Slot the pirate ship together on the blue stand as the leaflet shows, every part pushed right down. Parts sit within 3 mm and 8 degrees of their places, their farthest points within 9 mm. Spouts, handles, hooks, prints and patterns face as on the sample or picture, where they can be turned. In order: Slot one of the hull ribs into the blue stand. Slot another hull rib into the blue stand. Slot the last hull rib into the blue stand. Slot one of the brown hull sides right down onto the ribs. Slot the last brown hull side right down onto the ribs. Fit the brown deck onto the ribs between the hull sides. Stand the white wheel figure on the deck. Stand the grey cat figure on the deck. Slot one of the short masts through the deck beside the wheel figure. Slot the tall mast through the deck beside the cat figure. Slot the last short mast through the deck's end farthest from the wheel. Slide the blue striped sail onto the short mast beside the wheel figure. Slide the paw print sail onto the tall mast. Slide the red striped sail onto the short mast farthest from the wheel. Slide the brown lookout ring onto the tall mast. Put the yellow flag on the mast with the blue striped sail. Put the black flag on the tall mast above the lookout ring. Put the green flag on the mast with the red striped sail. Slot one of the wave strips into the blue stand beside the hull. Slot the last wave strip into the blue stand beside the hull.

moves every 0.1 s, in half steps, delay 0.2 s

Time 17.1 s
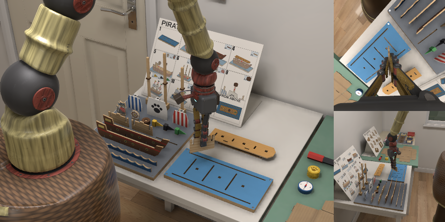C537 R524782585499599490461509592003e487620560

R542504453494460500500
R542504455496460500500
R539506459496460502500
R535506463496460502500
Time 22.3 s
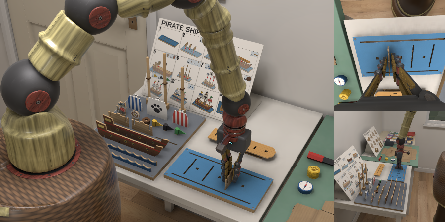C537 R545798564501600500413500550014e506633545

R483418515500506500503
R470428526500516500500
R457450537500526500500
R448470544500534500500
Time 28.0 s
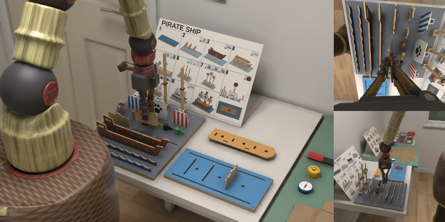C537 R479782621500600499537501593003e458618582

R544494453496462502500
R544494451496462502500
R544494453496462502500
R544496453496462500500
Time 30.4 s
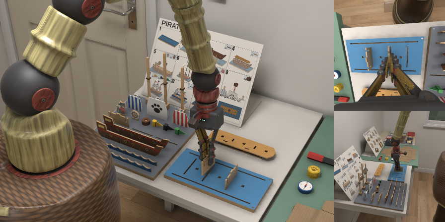C537 R527792574504599484413512549003e493625560

hold
hold
hold
hold
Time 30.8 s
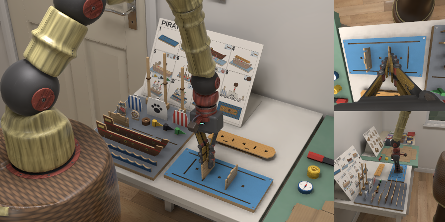C537 R527794574505599484413512549003e493628561

hold
R498496500
hold
R498496500
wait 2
R500502500
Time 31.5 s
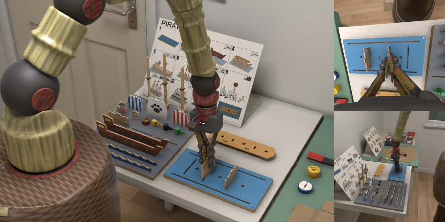C537 R527794574505599484413512549003e493628561

R498506500
R496506502
R494502502
R494500502
R494500500
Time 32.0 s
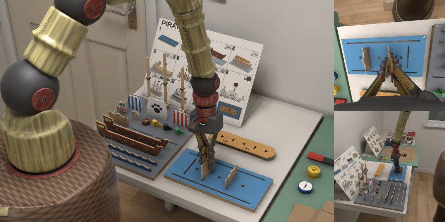C537 R527795575505599484413512549003e494629562

R498502498503500508500
R502504496507500515500
R504506498507500511500
R504504500506500504500
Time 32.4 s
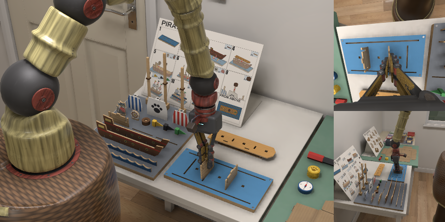C537 R526795575504599484414511549003e494629562

R500504498510500497500
R498506496515500493500
R496508496513500491500
R496508496508500495500
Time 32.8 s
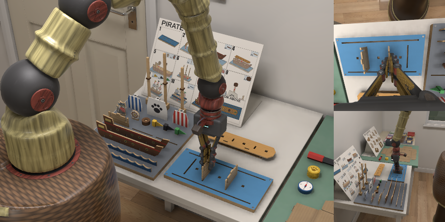C537 R527796575499599490413505549003e497630559

R498512498506500498500
R498514498
R498512498
hold
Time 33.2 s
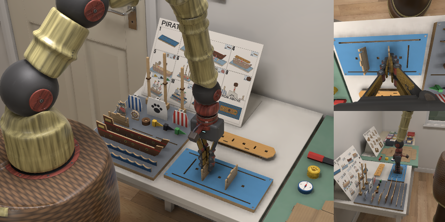C537 R527798574504600497413505550003e498629557

R498502498
R498500498
R496498498
hold
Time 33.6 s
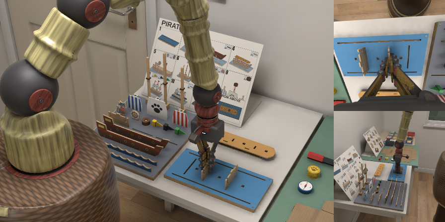C537 R527799574503600497413504550003e498630557

hold
R498498498500500498510
R498498498500500498508
hold
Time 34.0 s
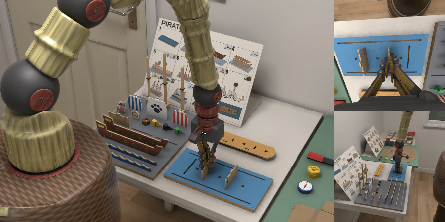C537 R527799574504600497413504550003e498630557

hold
hold
hold
R498490500
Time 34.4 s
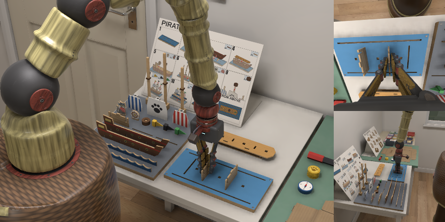C537 R527799574504600497414505550014e498630557

R498478500
R498454500
R498428500
R489412509500504502503
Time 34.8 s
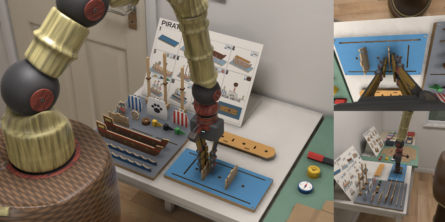C537 R527796574504600497414505550014e497628557

R474414520500510502500
R461434533500520502500
R453460540502530500500
R446482546502536500500
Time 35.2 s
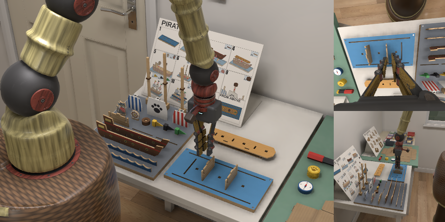C537 R524780577504600498416505554016e490615554

R440496551502538502500
R435500555502540502500
R433502555502540500500
R433500553502538500500
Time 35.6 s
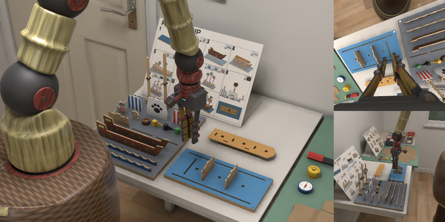C537 R512777587503600498433504574017e482611559

R433500553502538502500
R433500553502540502500
R435502553502540500500
R435502553504540500500
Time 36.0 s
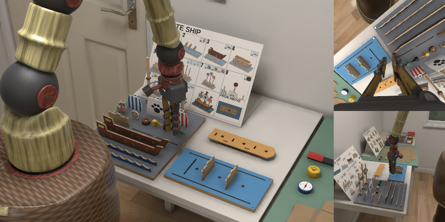C537 R499777599502600497456504590017e473611567

R435500555504540502500
R435500553504540502500
R435500553502538502500
R435500553502538500500
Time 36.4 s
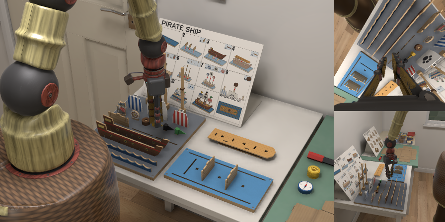C537 R485778610502600498483502599017e464613574

R435500555502540500500
R435500553504540500500
R435500553504538502500
R436502551504538502500
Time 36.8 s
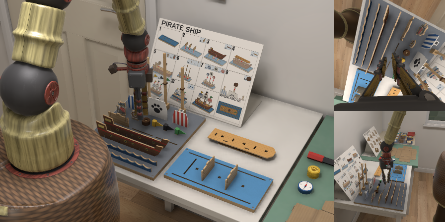C537 R472779622502600498511502599017e454615581

R440506549502540500500
R446518546502538500500
R453534540502532502500
R464552529502522502500
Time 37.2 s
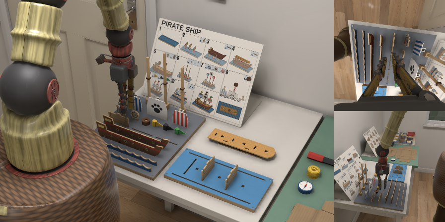C537 R459781633501600499538500592017e446617586

R479568514
R490566505
R498548500
R500524498
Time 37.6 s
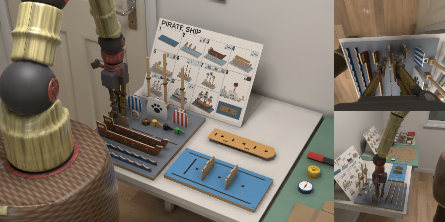C537 R452793639501600499550501586017e441627594

R500508494502500500500
hold
hold
hold
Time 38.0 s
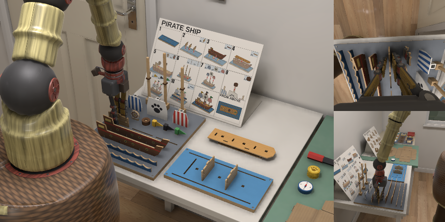C537 R452798639500600500550500586017e442634596

hold
hold
R500496496
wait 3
R500496498500500500483
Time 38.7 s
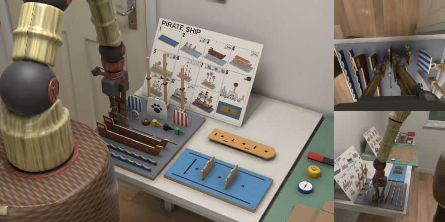C537 R452798639500600500550500586017e442633596

hold
hold
R500496496
hold
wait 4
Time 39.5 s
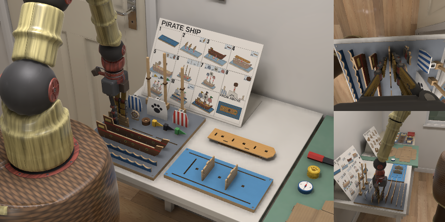C537 R452798639500600500550500586013e442633596

hold
hold
hold
R500488496
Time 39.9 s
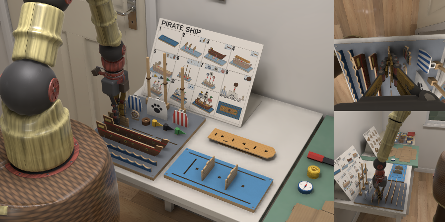C537 R452798639500600500550500587003e442633596

R500476496
R507460491500498500500
R518448479500494500500
R531448470498484502500
R537462465496470502500
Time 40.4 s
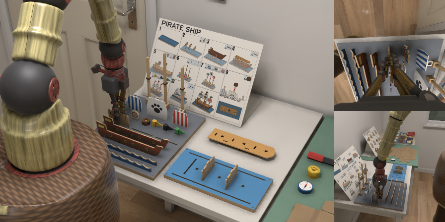C537 R453795638501600500550500587003e442630594

R541478459496462502500
R546484456496460502500
R550486450494462502500
R554484448496460502500
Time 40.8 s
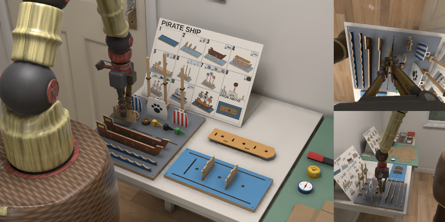C537 R460787632500600498533502594003e447623589

R554484448496460502500
R553486446496460502500
R552486448494460502500
R552486448494460502500
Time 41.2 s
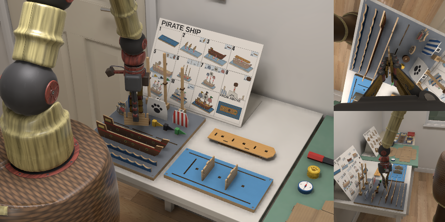C537 R471784622499600495505505600003e454620584

R554486448496460502500
R554486448496460502500
R554486448496460500500
R552486448496460500500
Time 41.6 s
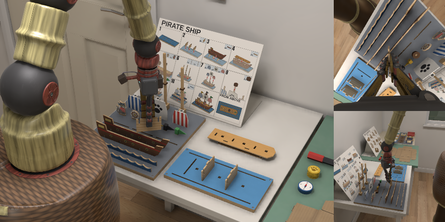C537 R482782611499600492476508597003e462617579

R552486448494462502500
R552486448494462502500
R554486448496460502500
R554486448496460502500
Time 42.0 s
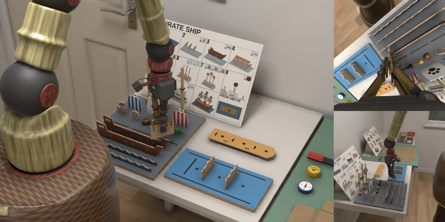C537 R493780601500599489450510586003e468615573

R552488450496460502500
R548494454494460500500
R542508457496464500500
R539528461496468500500
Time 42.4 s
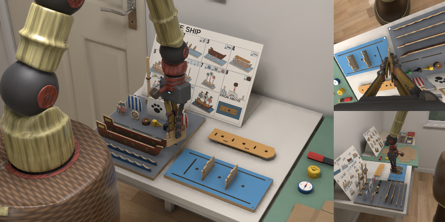C537 R504778591502599487427510568003e475613567

R531548468498478500500
R520562480498490500500
R509560491
R500544496
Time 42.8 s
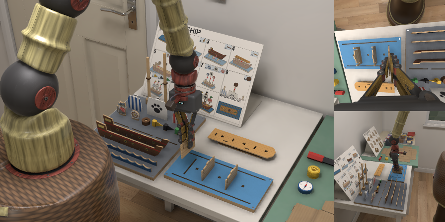C537 R512783583504599485414511549003e481618565

R496522498
R496506498
hold
hold
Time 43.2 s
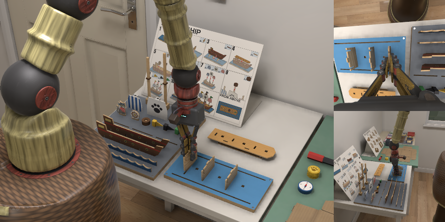C537 R513794582505599484413512549003e485626568

hold
R500504500
R500506500
R498506500
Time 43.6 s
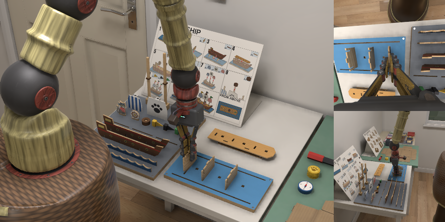C537 R513794582505599484413512549003e485626568

R496500500
R494500502
R494502500
R498502496503500506500
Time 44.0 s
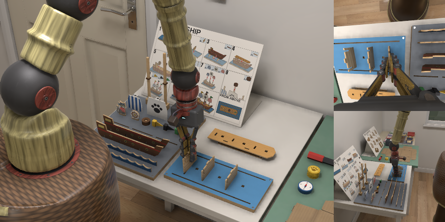C537 R513795583505599485414512549003e485628568

R502504494507500515500
R506504495509502517500
R508504497509502513500
R504504498514500503500
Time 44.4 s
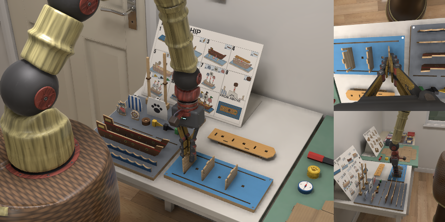C537 R513795583501599487413508549003e487628568

R500506496516500495500
R498508496515500493500
R498508496508500495500
R498512496504500496500
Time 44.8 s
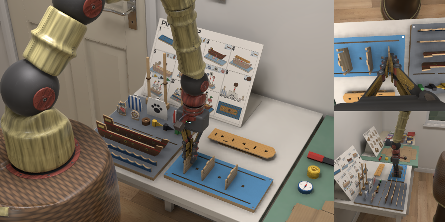C537 R514797582497600495413500550003e491628564

R498514498
R498512498502500500500
hold
R500502498
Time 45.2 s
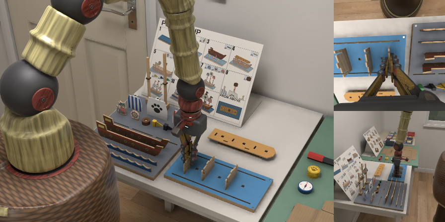C537 R513798582500600499413501550003e491628564

R498498498
hold
hold
R498498498500500500510
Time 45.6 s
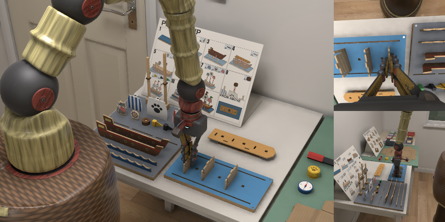C537 R513798582500600500413500550003e491628563

R498498498500500500508
hold
hold
hold
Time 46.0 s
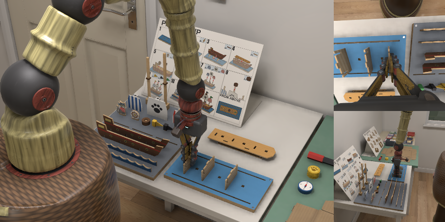C537 R513798582500600500413500550003e491628563

hold
hold
hold
R500494498
